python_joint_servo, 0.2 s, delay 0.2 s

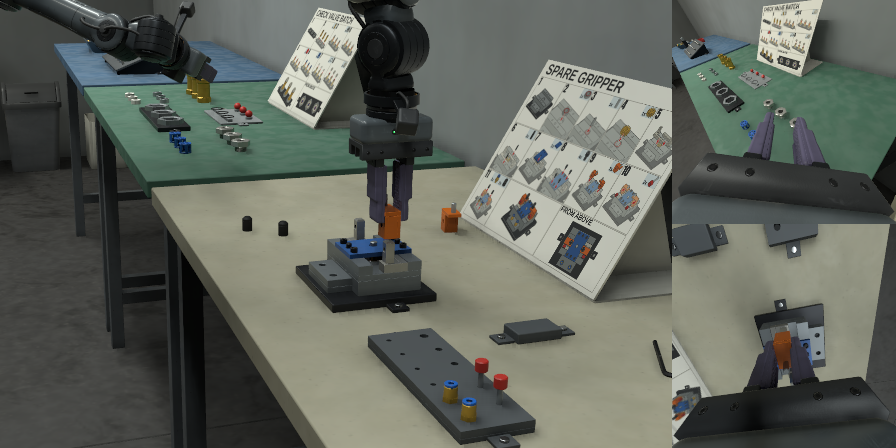R joints 103 46 -117 79 -74 12 32, 557 -378 121, 1 0 -100, -100 -1 -1, 22. L joints 49 76 -77 124 18 -95 -108, 496 477 190, 57 73 -38, 66 -69 -32, 29. Torso joints 436. Base. Camera 91 -1489 455, 32 90 -28, 94 -33 2
right.servo_j([1.797, 0.807, -2.037, 1.379, -1.297, 0.207, 0.559])
right.gripper.move(0.022)
left.servo_j([0.853, 1.331, -1.339, 2.172, 0.310, -1.654, -1.886])
left.gripper.move(0.029)
torso.move(0.436)
base.move(0.000, 0.000, 0.000)

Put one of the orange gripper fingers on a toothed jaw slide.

right.servo_j([1.785, 0.805, -2.037, 1.376, -1.287, 0.202, 0.560])
right.gripper.move(0.000)
